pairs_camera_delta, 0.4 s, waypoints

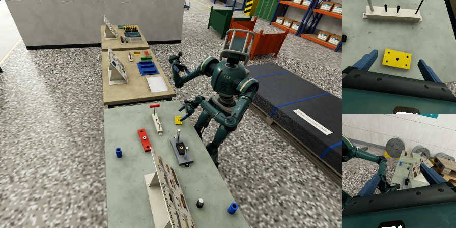R 99 -307 1339, 39 67 -64, -80 -10 -59, 110. L 80 8 1471, -70 56 45, -3 -65 76, 110. Base. Camera 1024, 6 -76 -65

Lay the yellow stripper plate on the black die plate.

R: position x=+0 y=+0 z=+0 | L: position x=-16 y=+37 z=+33 rotation rx=-0.1 ry=+0.5 rz=+0.4 | base forward=+0 left=+0 turn_left=+0.0
